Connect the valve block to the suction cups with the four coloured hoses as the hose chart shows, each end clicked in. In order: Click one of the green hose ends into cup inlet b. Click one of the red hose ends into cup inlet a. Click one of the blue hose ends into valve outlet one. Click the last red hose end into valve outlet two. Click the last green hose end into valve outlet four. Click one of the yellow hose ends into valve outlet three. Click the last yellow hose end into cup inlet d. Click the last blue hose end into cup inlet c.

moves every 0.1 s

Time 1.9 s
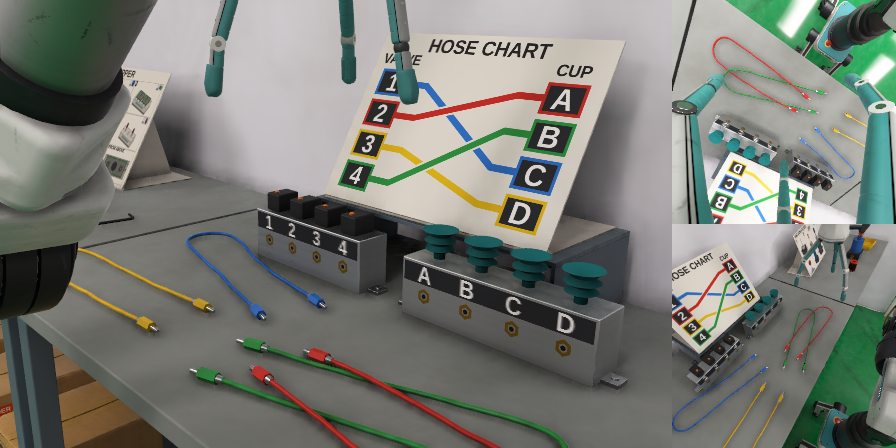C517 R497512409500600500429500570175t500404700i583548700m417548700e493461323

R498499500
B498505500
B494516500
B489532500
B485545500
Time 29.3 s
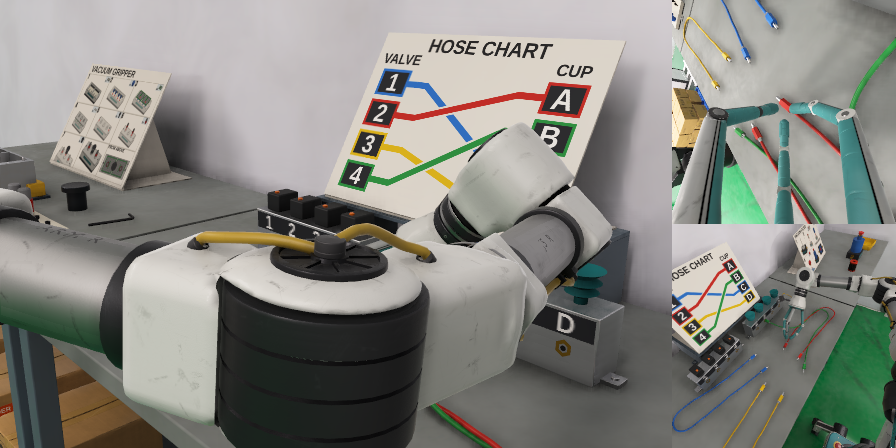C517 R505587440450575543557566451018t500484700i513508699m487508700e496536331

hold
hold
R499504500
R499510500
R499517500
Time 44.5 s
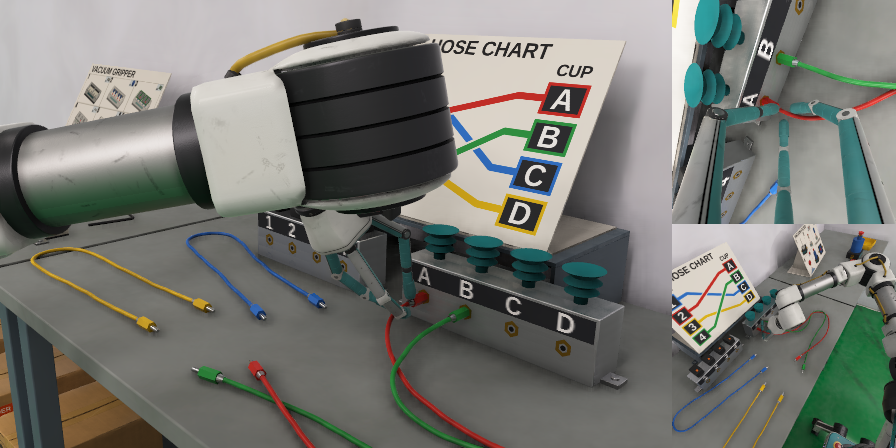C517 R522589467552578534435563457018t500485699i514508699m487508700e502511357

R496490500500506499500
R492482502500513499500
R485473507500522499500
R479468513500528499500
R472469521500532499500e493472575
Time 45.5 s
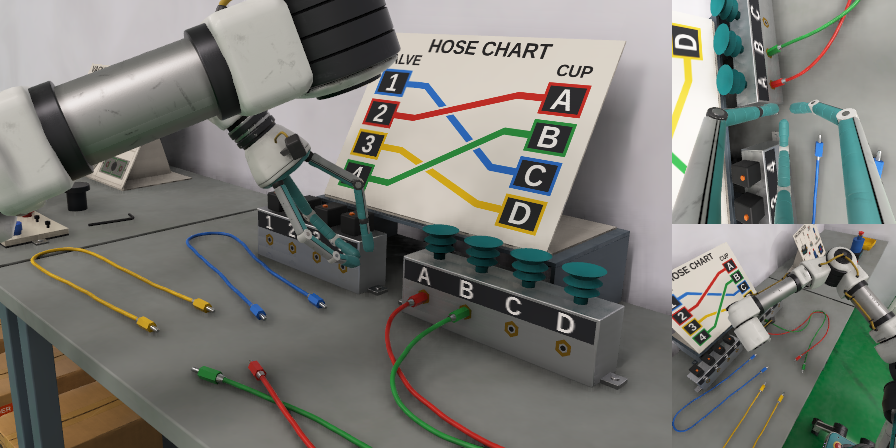C517 R506575478564577495423564505018t500485699i514508699m487508700e495499403

R462511540500535498500e454495586
R465518538500535499500e450499580
R470522533500535499500e453509570
R475524528500534499500e459522561
R483524521500530499500
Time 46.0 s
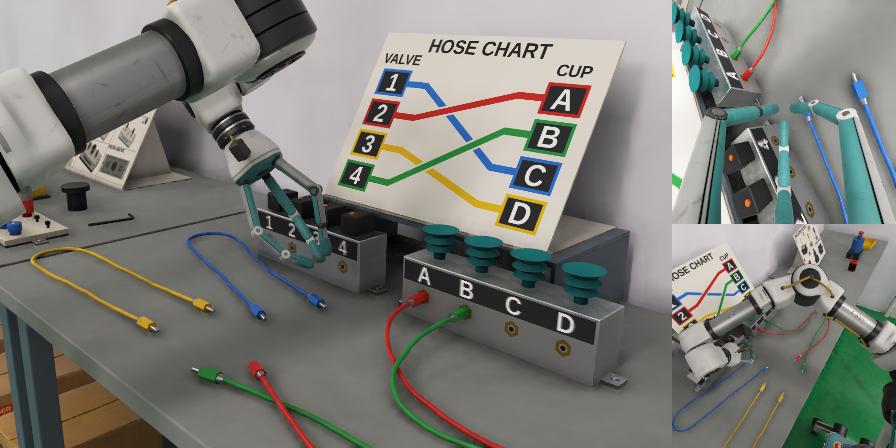C517 R493580490557576468433565536018t500485699i514508699m487508700e477500434

R489521515500525499500
R493514507500516499500
hold
hold
R498500500
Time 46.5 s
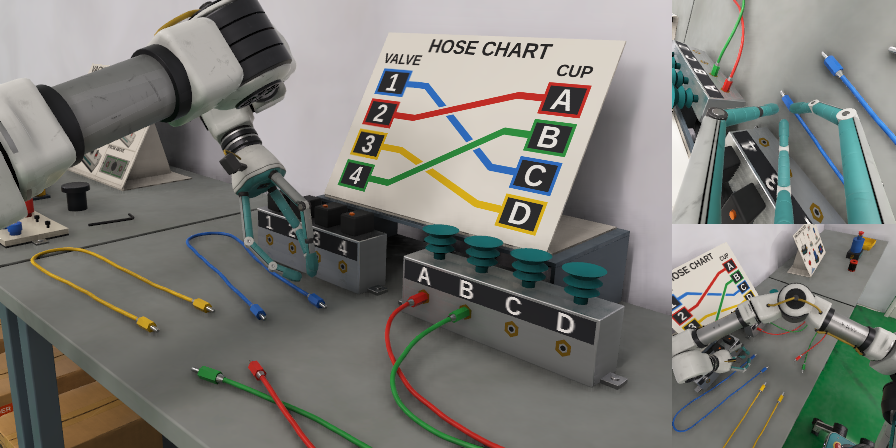C517 R489587494547575453446566553018t500485699i514508699m487508700e471507443

hold
hold
R500504501
R500510501
R501517502
R500520501
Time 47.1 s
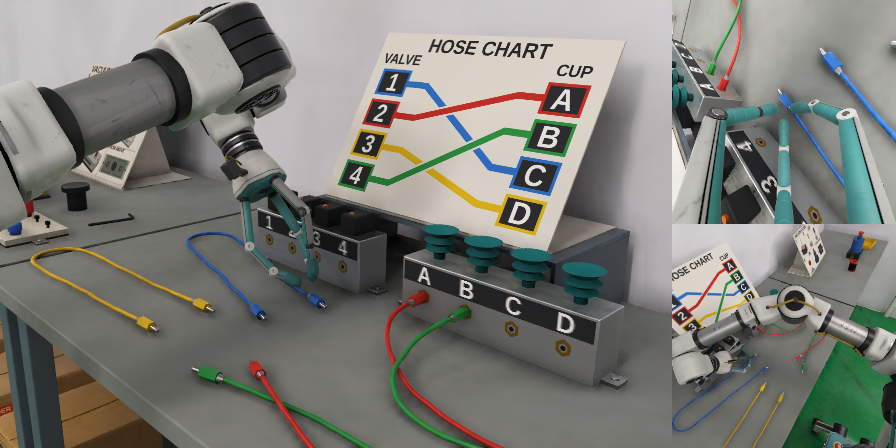C517 R490590494547575454446566553018t500485699i514508699m487508700e471509443

R499517500
R499513500
hold
hold
hold
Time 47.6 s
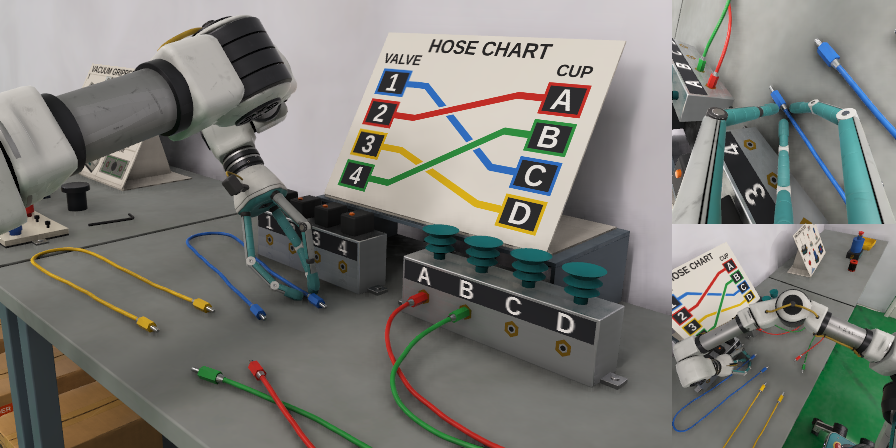C517 R490595494547575454446566553018t500485699i514507699m487507700e471512444

Ri499500500m500501500
hold
Rt500504500i496498500m505498500
R499500499
R499501499t500504500i496498500
Rt500504500i496498500m504498500
Rt500504500i496498500m504498500
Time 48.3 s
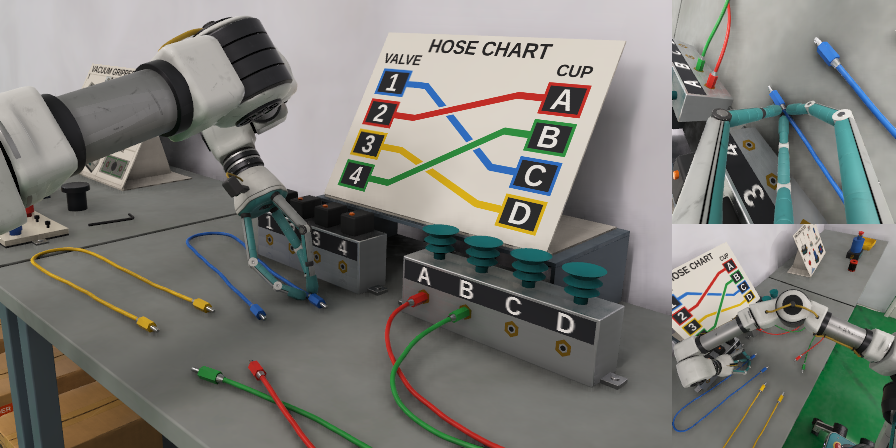C517 R490596494547575454446566553007t500490699i510504699m492504699e471512444

R499500500t500504500i496499500m505498500
Rt500504501i495499500m505498500
Rt500504501i494499500m506498500
Rt500505500i493498499m507497499
Rt500508499i492498499m504499499
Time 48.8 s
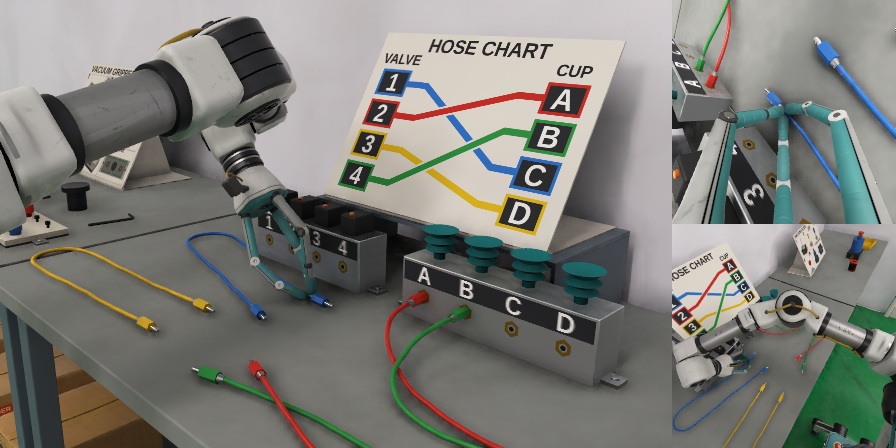C517 R490596494547575454446566553002t500494701i509503701m493503701e471512444

Ri495499498
Rt500518492i477489489m523488489
Rt500532483i460479476m541478476
Rt500543475i448471463m553470462
Rt500542476m552471463
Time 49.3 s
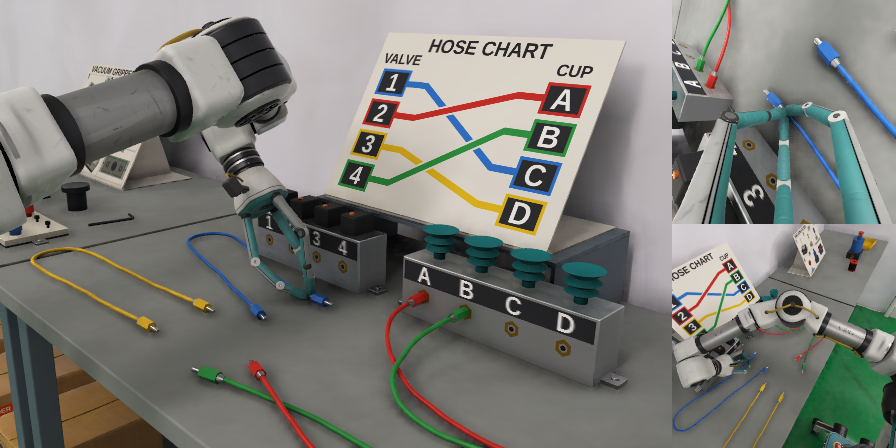C517 R490596494547575453446566553000t500498699i507503700m495503700e471512444

R498498500t500540477
R498492500i449471464
R498485500
R499476500t500537479
R499471499t500536480
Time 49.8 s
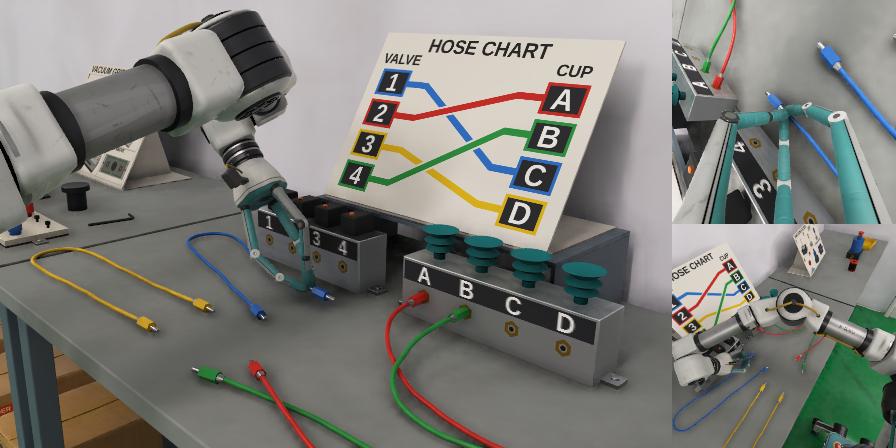C517 R490591494547575454446566553000t500501697i507504700m494503700e471510444

R499472499
R498476499
R498483500
hold
hold
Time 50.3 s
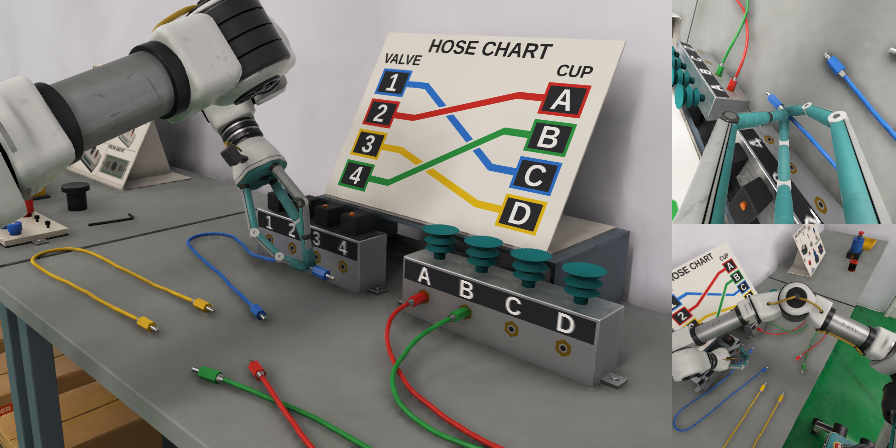C517 R490584494547575454446566553000t500501697i507504700m494503700e471506442

hold
hold
R493497503500493500500
R487495506500486500500
R479493510501476500500
R474492512501469500500
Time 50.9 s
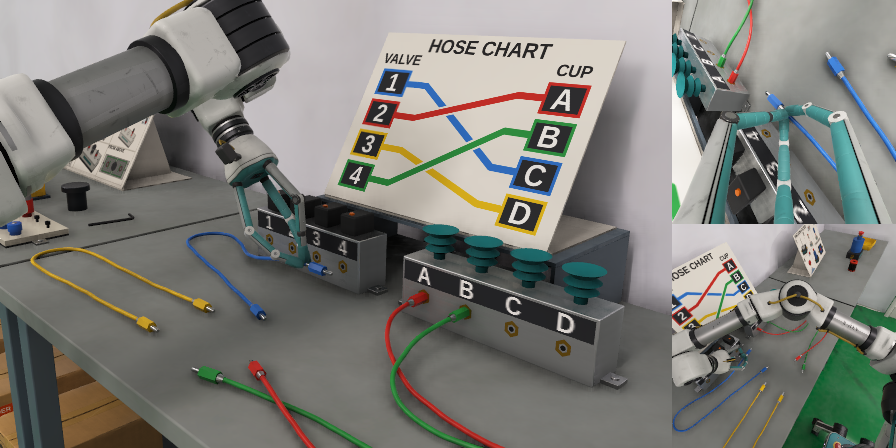C517 R487583496552575460440566546000t500501697i506504700m494503700e470503442

R471494514500465500500
R469495515500463500500
R467498516500462500500
R468499516500462500500
R468500516500462500500
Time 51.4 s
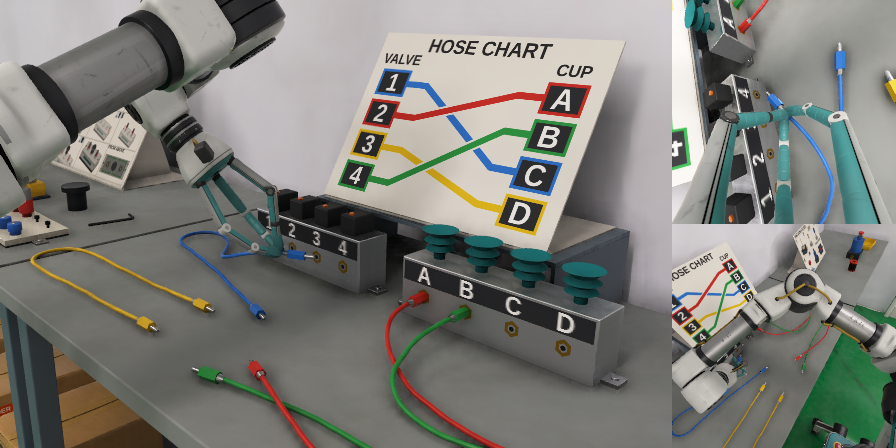C517 R478582503564575486426566516000t500501697i506504700m494503700e470496439

R469501517500463501500
R470503517500462501500e506490488
R472504518500462501500
R473505518500462500500
R475507519500462500500
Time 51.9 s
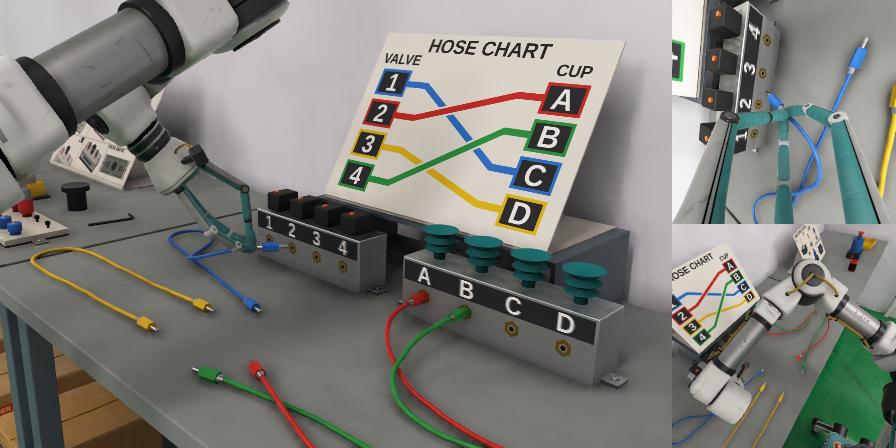C517 R467583512562576519427565478000t500501697i506504700m494503700e472491434

R478508518500462500500
R482508517500463500500
R487508514500467501500e522507479
R491507511500472500500e519506481
R495505507500481500500
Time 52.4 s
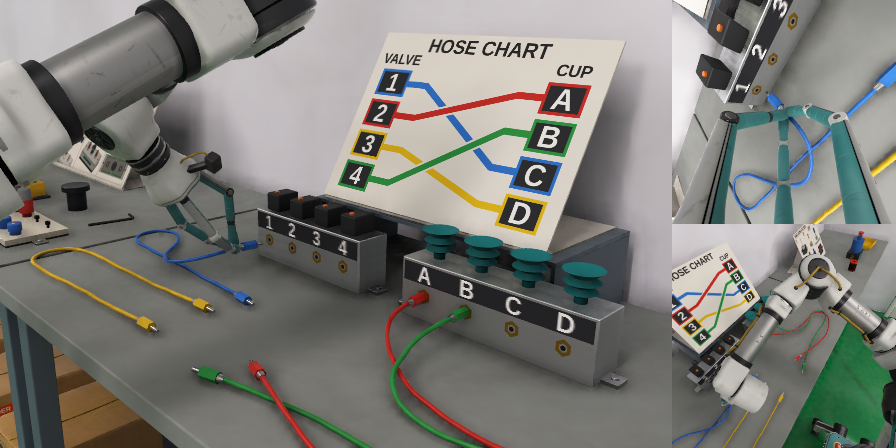C517 R458587521544576547448565444000t500501697i506505700m494502700e479493427

hold
hold
hold
hold
hold
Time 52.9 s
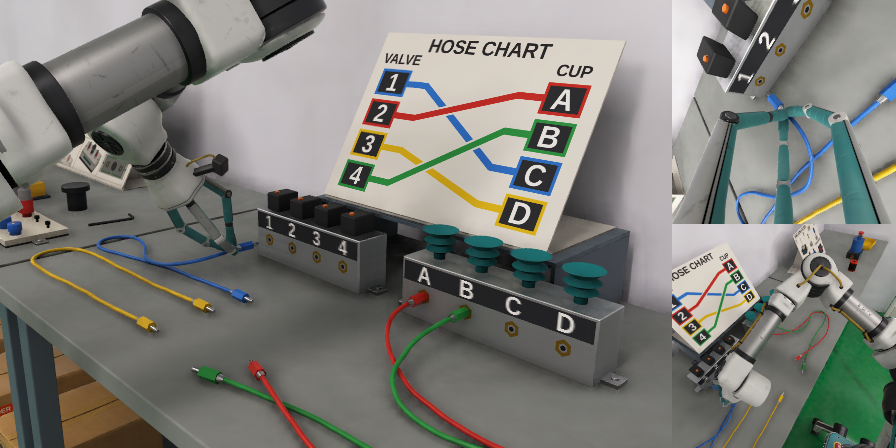C517 R458588523540576551454565440000t500501697i506505700m494502700e481493425

hold
R502499504501503499500
R505499508502506498500
R506499510503508498500
R504499509503508498500
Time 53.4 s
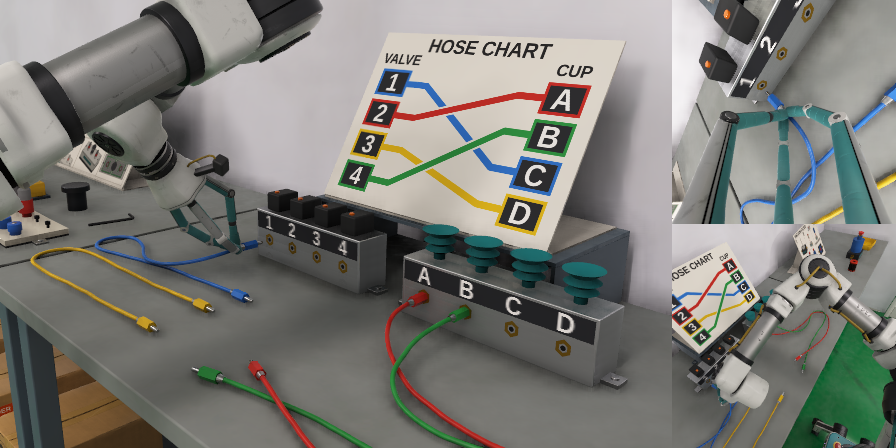C517 R459588524543575551452567443000t500501697i506505700m494502700e479494427

R502499505
hold
R500499501500501499500
hold
hold
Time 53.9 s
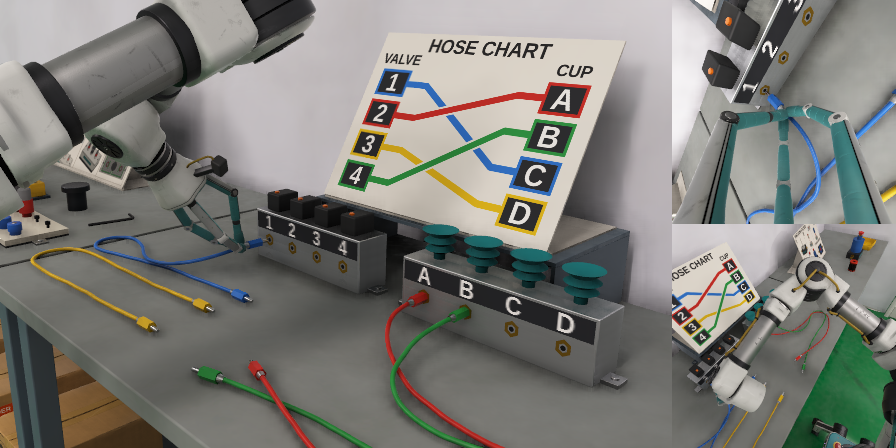C517 R460588526547573550450568446000t500501697i506505700m494502700e478494429

hold
R500499501
R502499503
R503499504
R505499505
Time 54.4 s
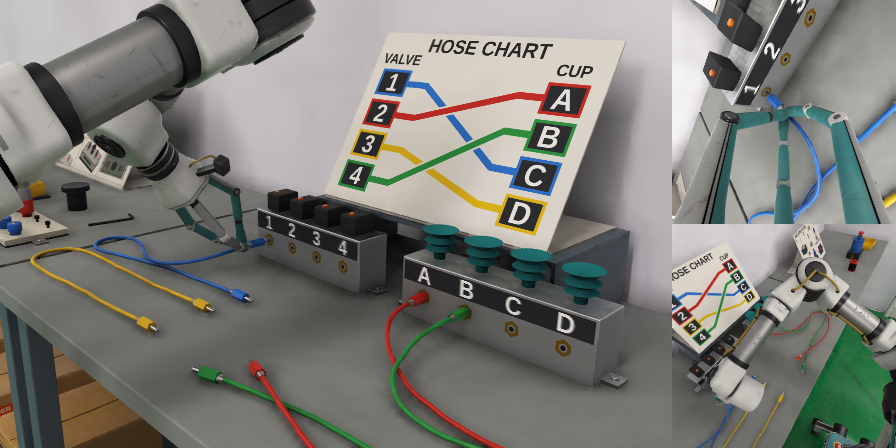C517 R461588527547573550450568446000t500501697i506505700m494502700e478494429

R505499505501499500500
R506498506
R508498507
R509497508
R510497509
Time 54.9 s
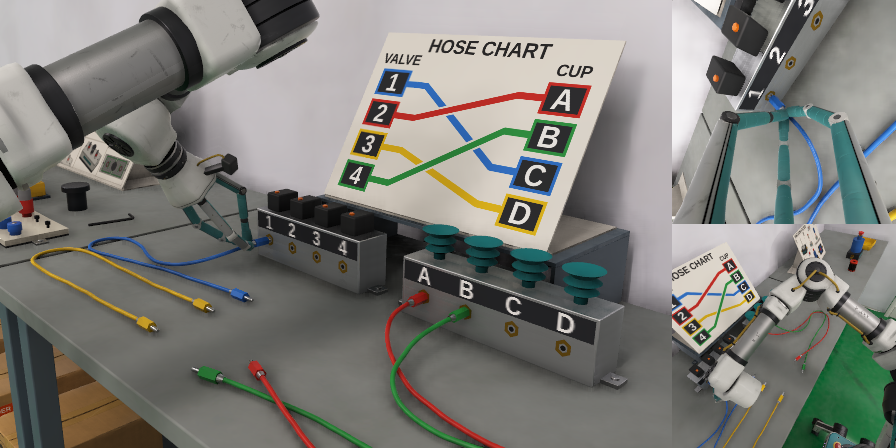C517 R464588528546573550450568446000t500502697i506506700m494503700e479495428

R509498508
R509497508
R510498509
R511498509e500500500
R511498509e499500501
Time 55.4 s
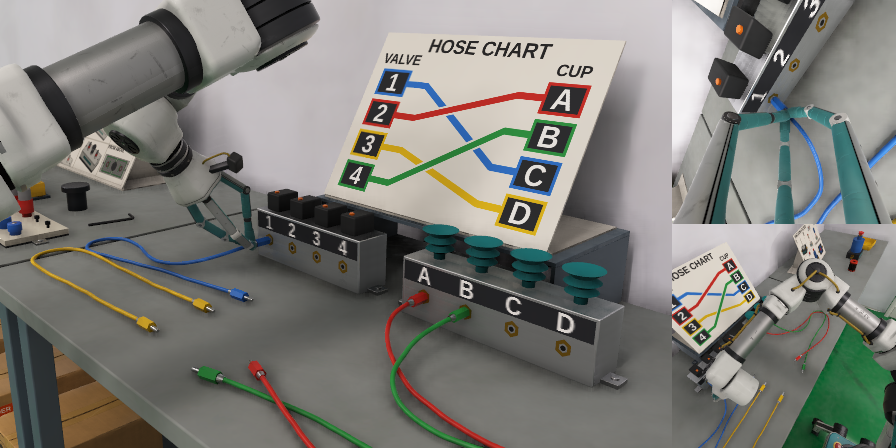C517 R465587530545574550450568446001t500504696i505507700m494505700e480496428

R511497509e499500501
R509498508e501504501
Re500502501
hold
hold
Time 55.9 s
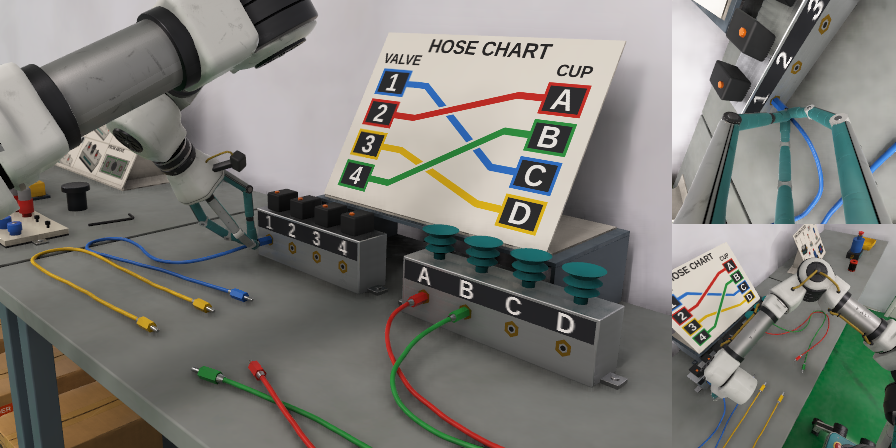C517 R466587530545574550450567446002t500505696i505508700m494506700e479495428

hold
hold
R506499504
R504499503
R500499499
R496500497
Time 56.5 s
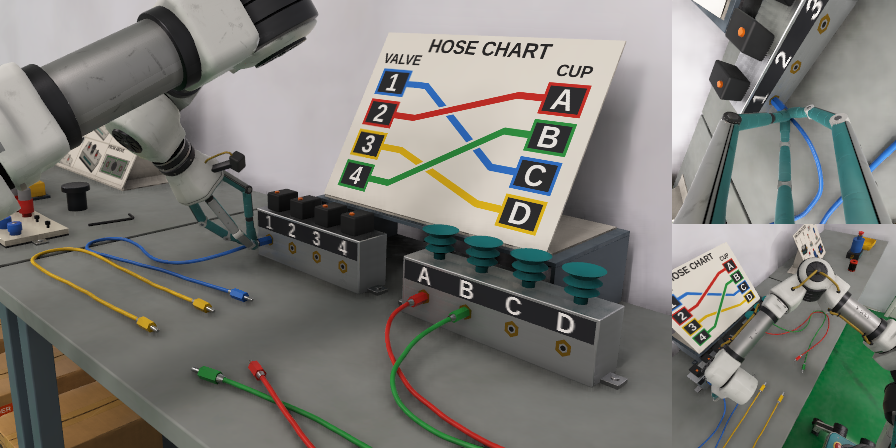C517 R465587530545574550450567446002t500504696i505508700m494505700e479495428

R495500496
R495500496
hold
R497499498
hold
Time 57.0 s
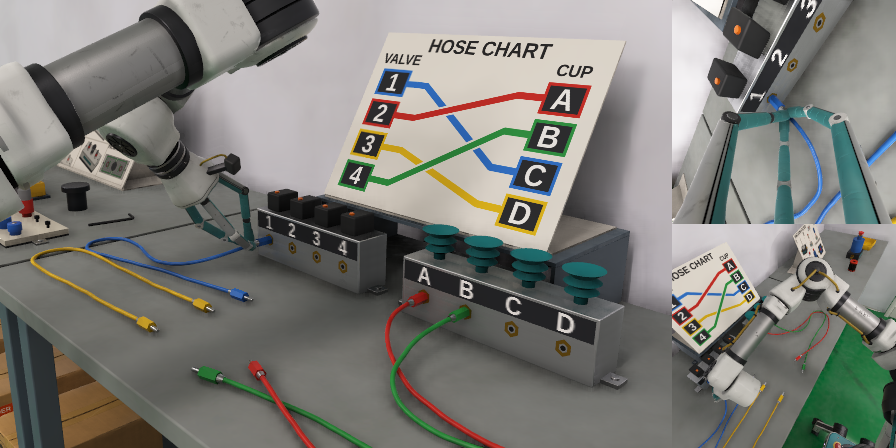C517 R464588529546573551450568447000t500503696i505507701m494504701e479495428

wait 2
Rt500533481i451468464m552470463
Rt500522488i462475475m540477475
Rt500500498i487489491m514491491
Rt500484502i506500498m495503498
Rt500482503i508502499m493505499
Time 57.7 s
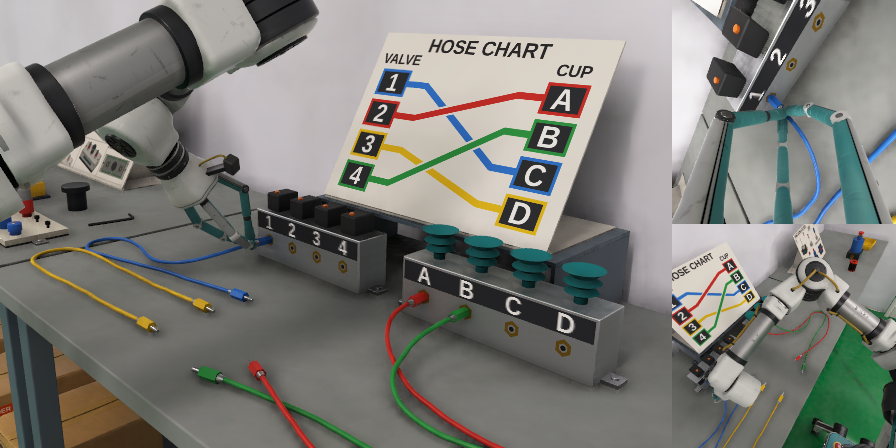C517 R464588529546573551450568447000t500498696i507504699m492502699e479495428

Rt500482504i508504500m493507500
Rt500494502i505503501m495504501
Rt500500501m499501500
Ri499500500
hold
Rt500501499
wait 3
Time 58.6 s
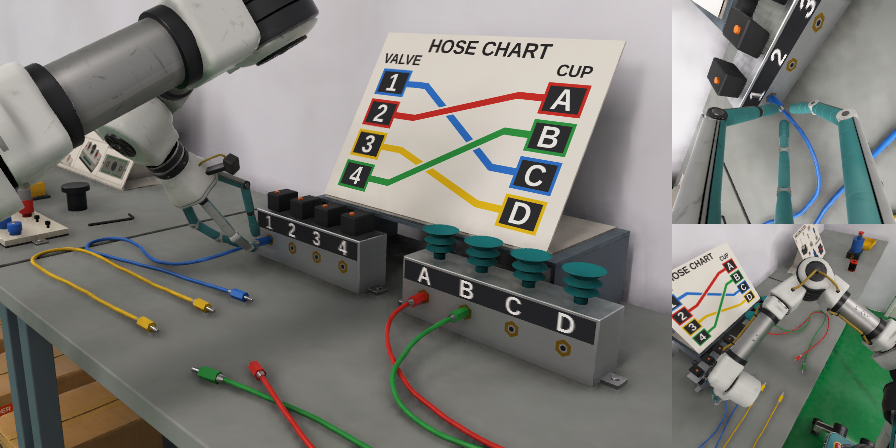C517 R464587529546573551450569447018t500485699i513508699m486508699e479495428

R498497499499496500500
R499494497499491500500
R500489494499485500500
R501485489500480500500
R501481482500477500500
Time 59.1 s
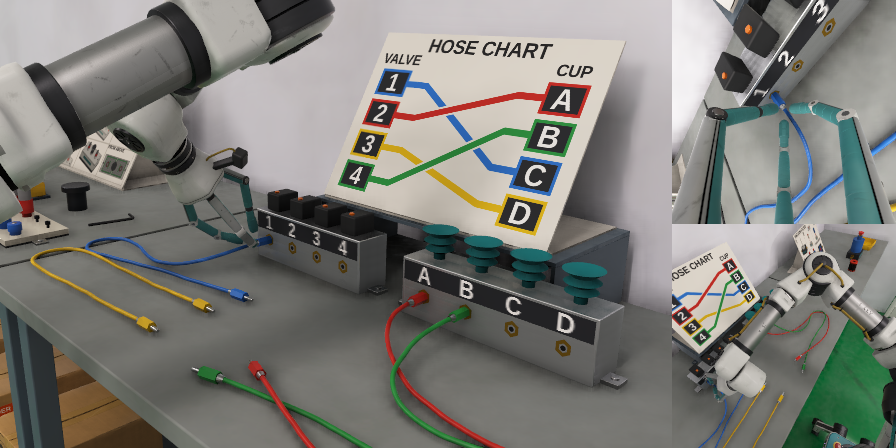C517 R464585527538573557460568439018t500485699i513508699m486508699e483494422

R502478474500475500500
R504478465499475500500e529496434
R506479458499475501500e529499425
R508482450499475501500e527505419
R510484444499475501500
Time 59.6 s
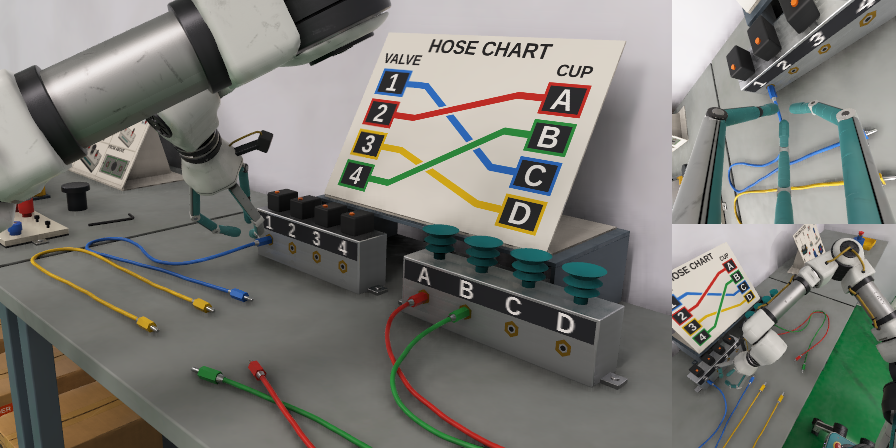C517 R465577513517574565482567428018t500485699i513508699m486508699e494492397

R511487437499475500500
R513489432499475500500
R514492427499475500500
R516494421499475500500
R517498415500476500500
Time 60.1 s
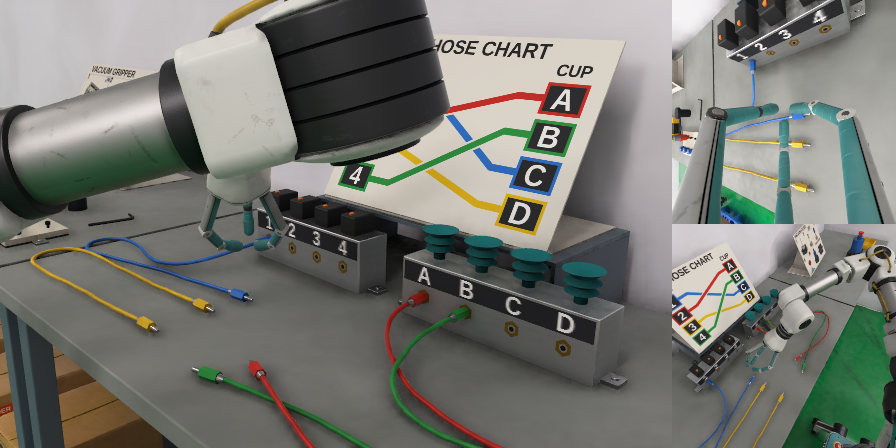C517 R470574485495575566506566425018t500485699i513508699m486508699e501504358

R518502410500478500500
R519508404500480501500
R519513400499482500500
R518519403499485500500
R516525410499487500500e441550424
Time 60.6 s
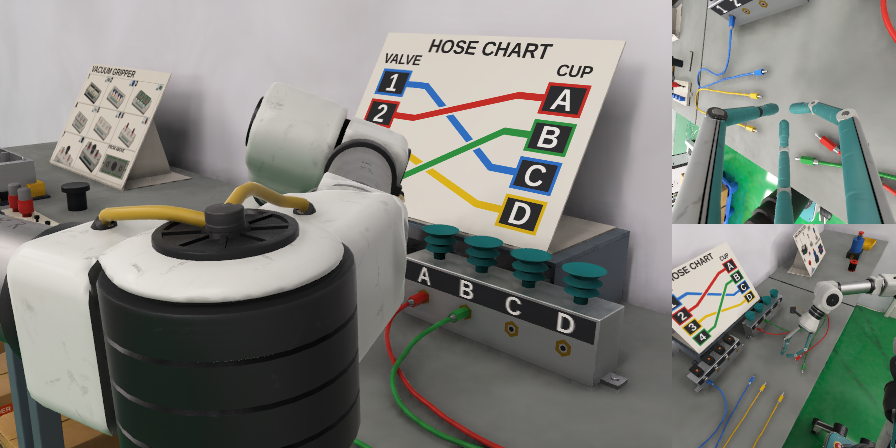C517 R477578447480575563524566429018t500485699i513508699m486508699e488529316

R512529425499490500500e448542443
R509530442
R504522464499496500500
hold
hold
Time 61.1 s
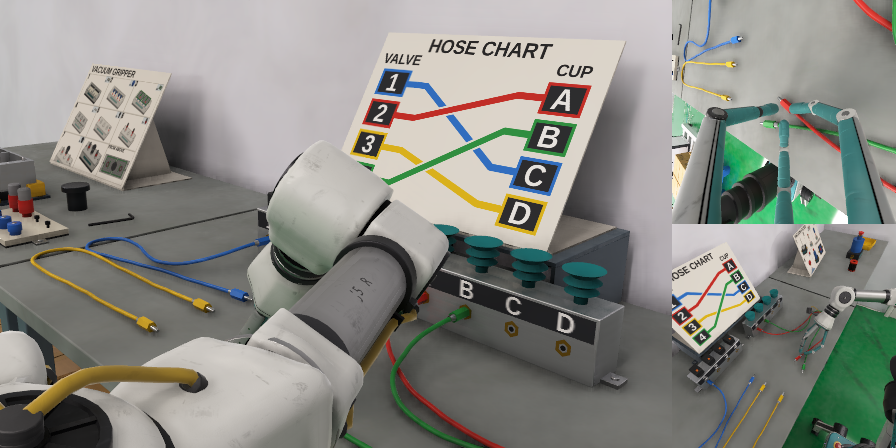C517 R480587429475575561529566431018t500485699i513508699m486508699e472541300

hold
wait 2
R500504501
R501509501
R501515501
R501518501
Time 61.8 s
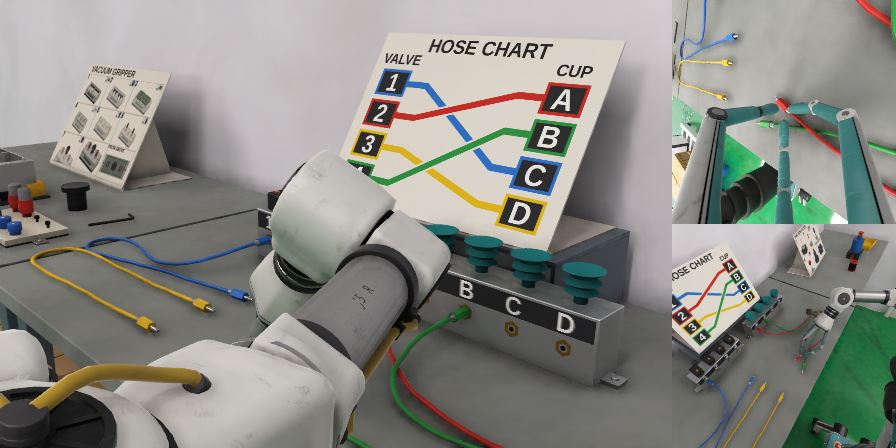C517 R480590429475575561529566431018t500485699i513508699m486508699e472541300

R500516501
R499512501
R499507500
hold
Rm500501501
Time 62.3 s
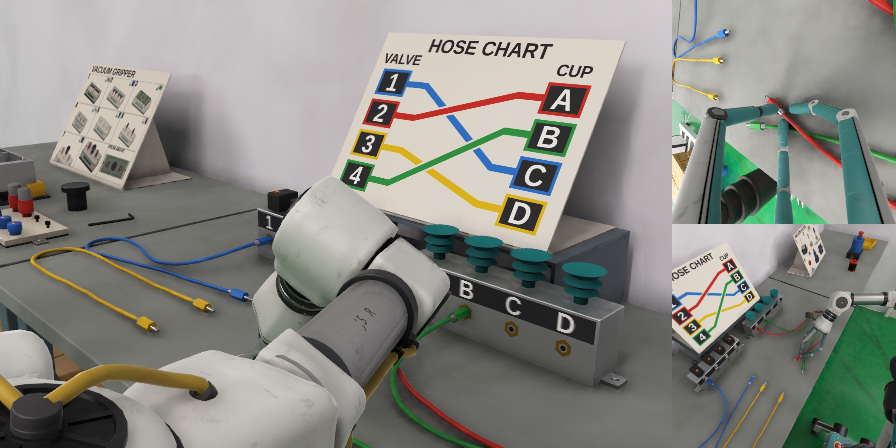C517 R481595429475575561529566431018t500485699i513508699m487506698e472540300

hold
hold
Rt500502500i498499500m502501501
R498501501t500504500i496498500m504500500
hold
R498501501t500504500i496498500m504500500
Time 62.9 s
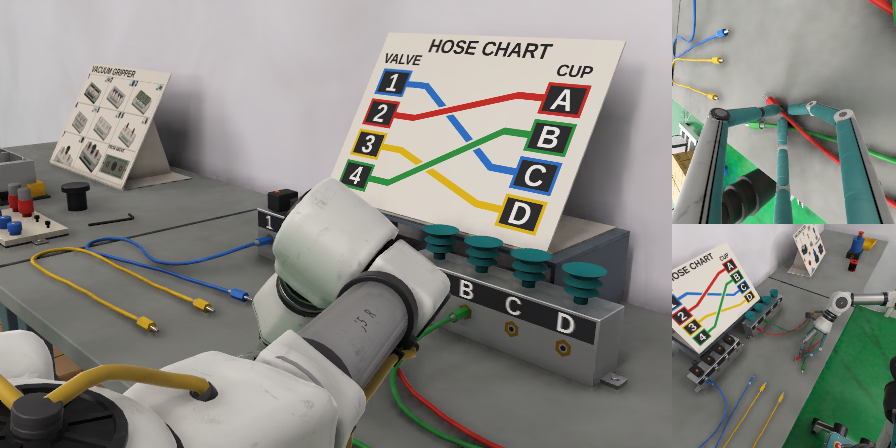C517 R481595429475575561529566431011t500488699i510506699m489504699e472540300

Rt500504500i496498500m504500501
Rt500504500i496498500
Rt500504500i496498500m504500500
Rt500504500i495497500m505500500
Rt500505500
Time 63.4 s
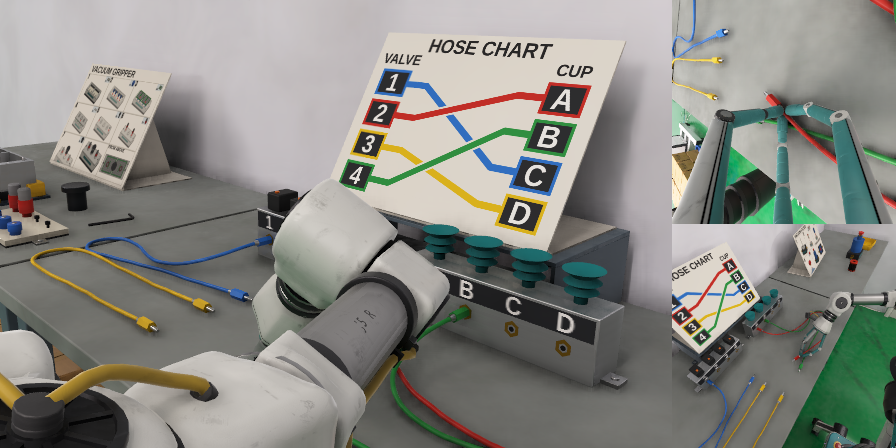C517 R481595429475575561529566431004t500492699i508504700m491502699e472540300

Rt500505500i494497499m506500500
Rt500507500i497499499m507499500
Rt500508499
Rt500510496i488493495m512496496
Rt500525488i468481484m531485484
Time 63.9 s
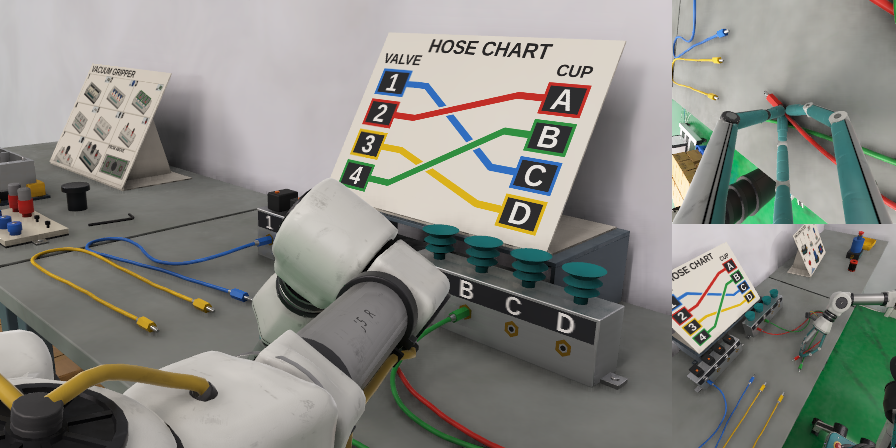C517 R481595429475575561529566431002t500495701i508505701m492502701e472540300

R499500500t500538478i453472469m547476469
R499494500t500543475i449470463m551473464
R498486500t500542476
R498477500
R498471500i451469464
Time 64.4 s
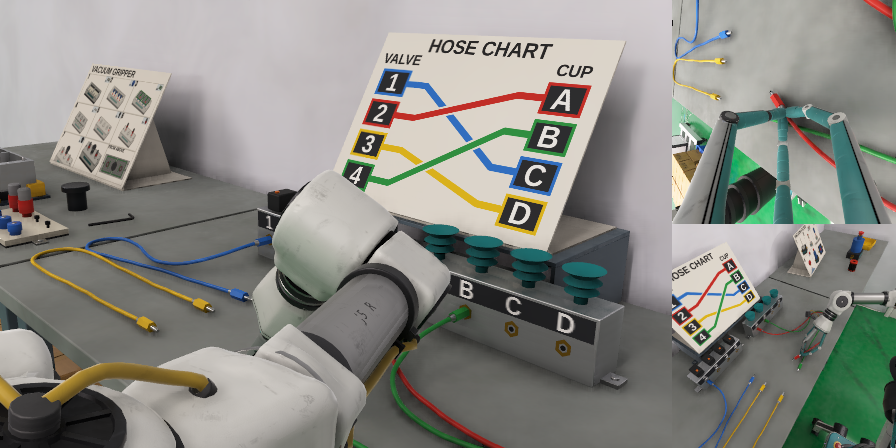C517 R481592429475575561529566431000t500498699i504505700m494502700e472540300

R499471500
R499475500
R498483500
hold
R498495500
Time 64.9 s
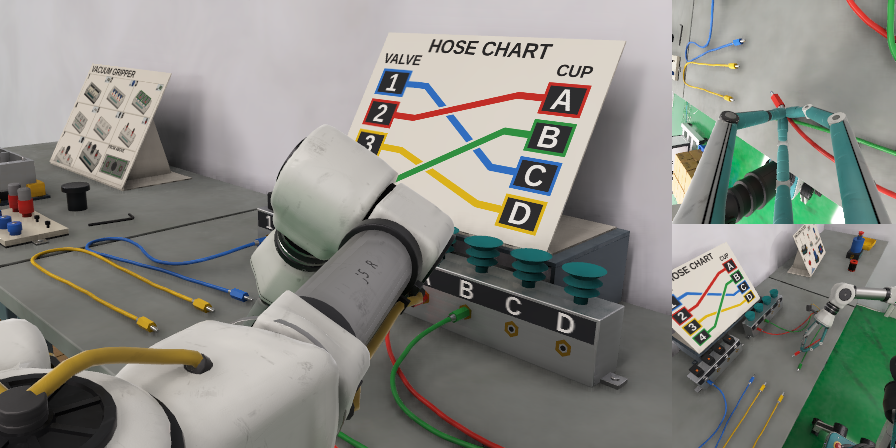C517 R481584429475575561529566431000t500498699i504505700m494502700e473539300

hold
hold
hold
R508495522500501500500
R516492545500503500500
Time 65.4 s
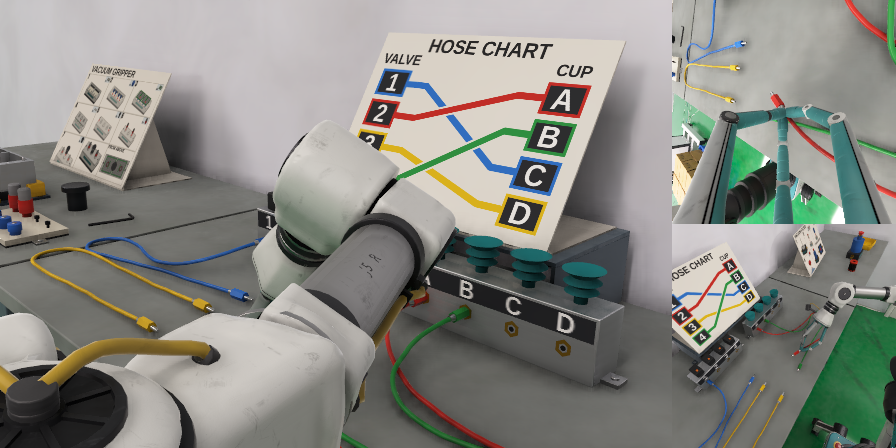C517 R482583431475575561529566431000t500498699i504505700m494502700e474539301

R519489571500507500500
R515488587500511500500e555460567
R501488595501516500500e550456574
R488491596502520500500e543452579
R476494587503523500500
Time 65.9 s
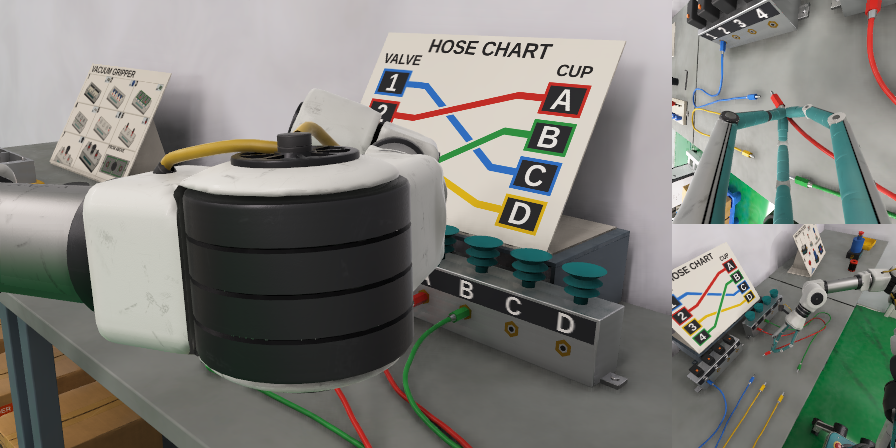C517 R486580465485575564516566426000t500498699i504505700m494502700e494523327

R468497576503524499500
R464500565503525499500
R463502557503526499500e512463581
R464505553503527500500
R467507552504530500500
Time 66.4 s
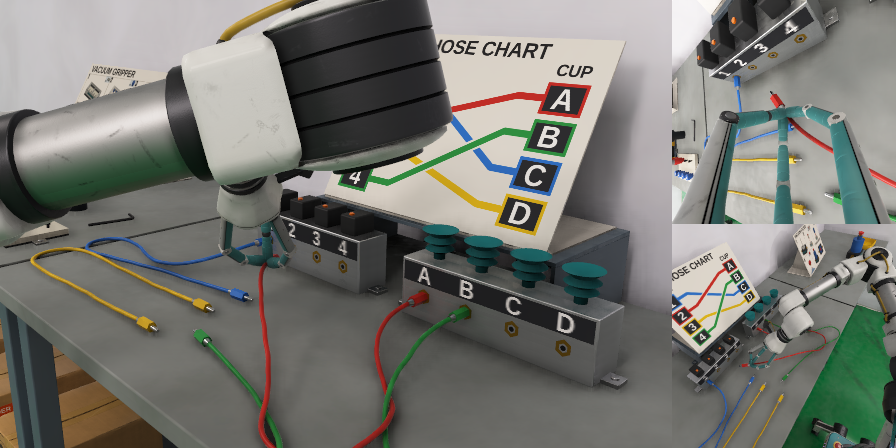C517 R476581488506574567494567426000t500498699i505505700m494502700e501506359

R469508552504532499500e499490602
R473509550505533499500e490498606
R477510546505534498500e484503604
R483509538505534498500e476503596
R487507530504534498500e473505585
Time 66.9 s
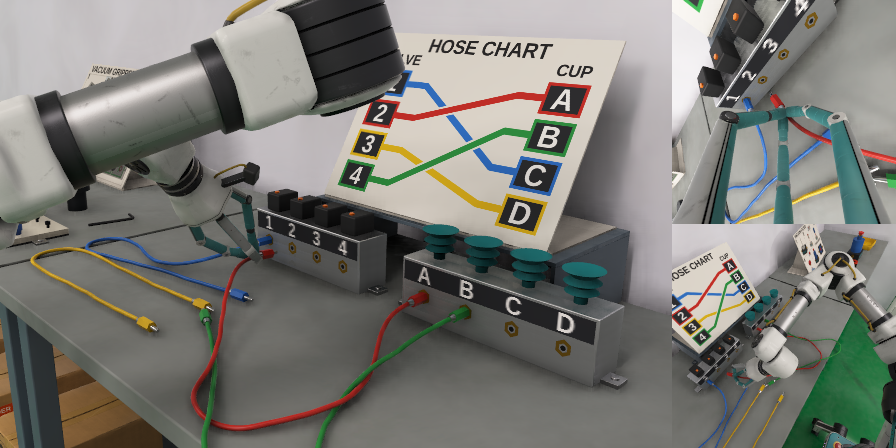C517 R468585506535571561465571438000t500498699i505504700m494502700e498503399

R491505521503530498500e472503569
R494503513503525498500e476503552
R496501507502517498500e484503533
hold
hold
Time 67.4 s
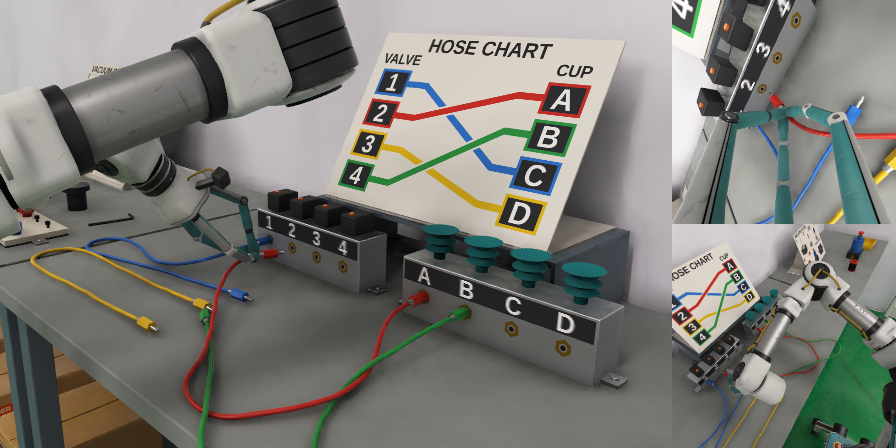C517 R467587511554568550450573454000t500499699i505504700m494502700e489503420

hold
hold
hold
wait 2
R502502503502498497500
R506505506505495494500
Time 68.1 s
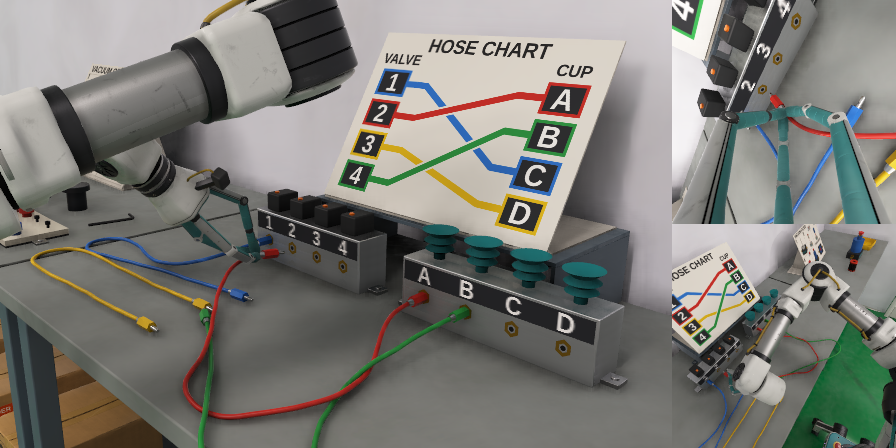C517 R468587512555567550451575455000t500499699i505504700m494502700e489504420

R507506507506494493500
R507504505506494493500
hold
R501500502
R499499501501499499500
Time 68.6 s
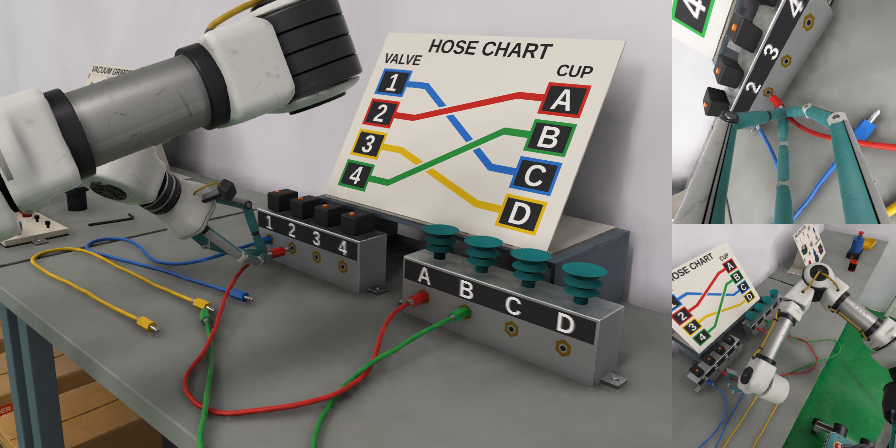C517 R470588514556560558459580457000t500499699i505504700m494502700e490505419

hold
R499499500
hold
hold
R500498502
R502498503
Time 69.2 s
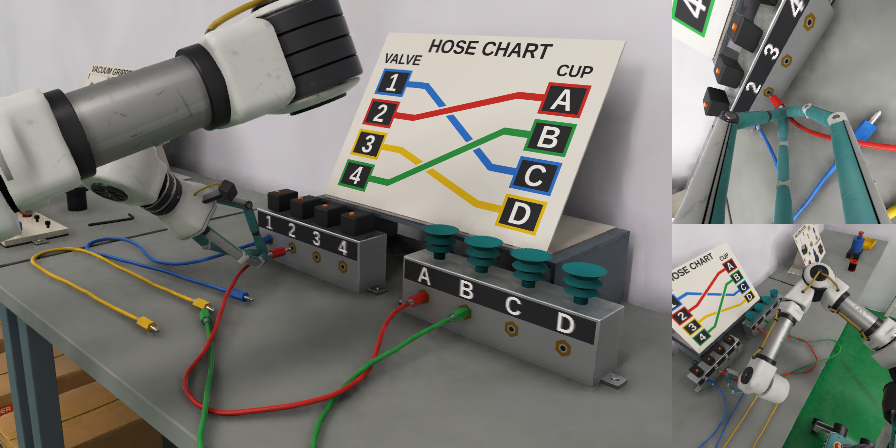C517 R471588514556559558459580457000t500499698i505504700m494502700e490505419

R504498505
R505498505
R505498506
R506498507500500501500
R507498508
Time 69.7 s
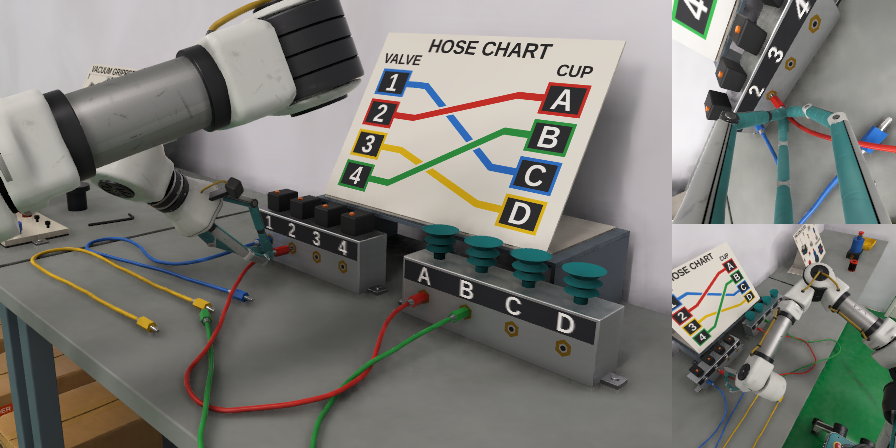C517 R473588516555560558459580457000t500499698i505505700m494502700e490506419

R509498508
R510498508
R509498508t500538479e500500499
R509498509
R510498509
